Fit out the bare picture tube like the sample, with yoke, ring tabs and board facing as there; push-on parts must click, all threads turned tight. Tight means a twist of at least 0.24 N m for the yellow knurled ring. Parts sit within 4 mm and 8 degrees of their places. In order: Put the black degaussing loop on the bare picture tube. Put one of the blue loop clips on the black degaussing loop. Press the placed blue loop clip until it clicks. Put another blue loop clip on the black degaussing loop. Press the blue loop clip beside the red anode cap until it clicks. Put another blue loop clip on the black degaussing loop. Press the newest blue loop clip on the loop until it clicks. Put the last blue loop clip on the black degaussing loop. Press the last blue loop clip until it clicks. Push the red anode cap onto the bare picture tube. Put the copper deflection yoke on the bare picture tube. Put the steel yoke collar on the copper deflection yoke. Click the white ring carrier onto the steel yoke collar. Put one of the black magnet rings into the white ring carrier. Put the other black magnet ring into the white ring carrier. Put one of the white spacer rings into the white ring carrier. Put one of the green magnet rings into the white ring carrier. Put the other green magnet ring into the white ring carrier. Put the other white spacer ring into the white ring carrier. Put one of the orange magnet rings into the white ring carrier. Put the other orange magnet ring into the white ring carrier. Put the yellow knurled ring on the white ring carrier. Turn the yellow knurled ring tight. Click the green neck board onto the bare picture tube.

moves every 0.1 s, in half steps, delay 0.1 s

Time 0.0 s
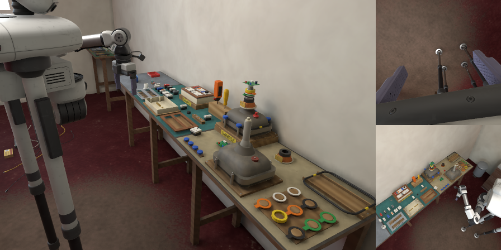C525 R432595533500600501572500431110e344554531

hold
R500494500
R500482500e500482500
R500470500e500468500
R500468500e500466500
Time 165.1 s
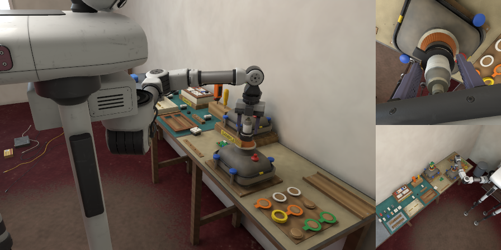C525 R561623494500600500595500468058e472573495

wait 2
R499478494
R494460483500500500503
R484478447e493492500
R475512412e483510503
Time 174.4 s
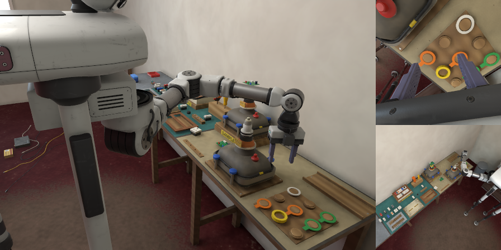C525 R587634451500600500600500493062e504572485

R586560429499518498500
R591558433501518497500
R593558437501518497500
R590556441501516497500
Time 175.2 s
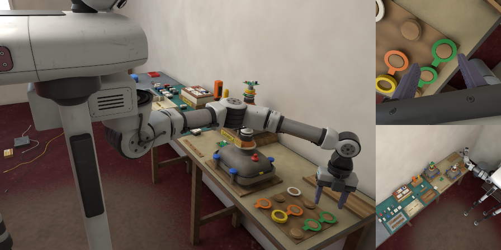C525 R620657425499600500595501470062e537587454

R504506500
hold
hold
R501518502500498500500
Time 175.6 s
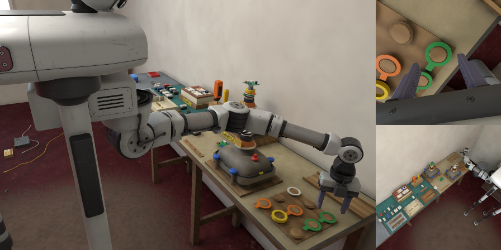C525 R623661424500600500595500469062e539589452

R501538502
R500546500500498500500
R500538500500498500500
R500522500
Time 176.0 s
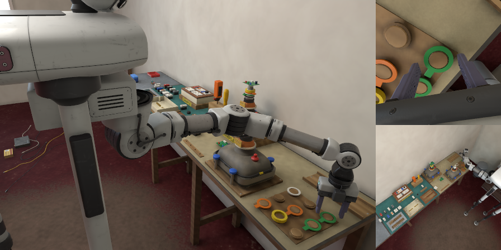C525 R623667424500600500595500470062e539592451

hold
hold
R501498502500500500476
hold
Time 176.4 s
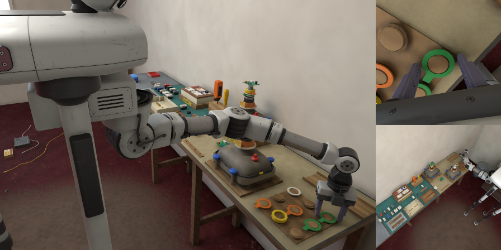C525 R623670424500600500595500470062e539594451

R500500500
hold
hold
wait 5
R498478501
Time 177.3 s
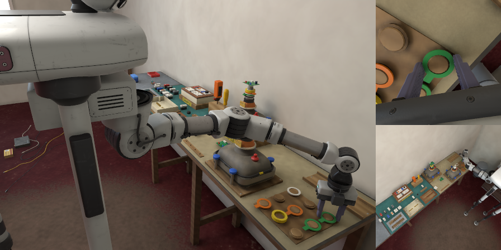C525 R623670424500600500595500470049e539593451

R494452506
R481430523500496500500
R463420543500492500500
R447420563498490501500
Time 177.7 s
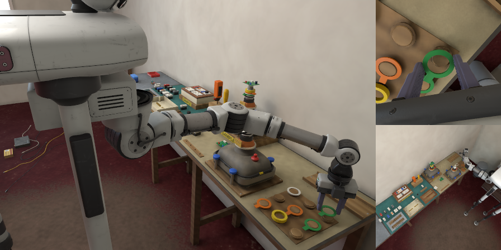C525 R621661426500600501596500471049e537589455

R435426574498488501500
R431430579498486501500
R431430579500486500500
R431430579501488502500
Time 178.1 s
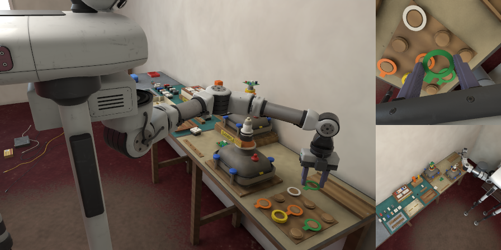C525 R609645441501600500598499480049e524579471

R431430579499488503500e423468554
R431430579499486503500
R433430578500486500500
R433430578500488500500
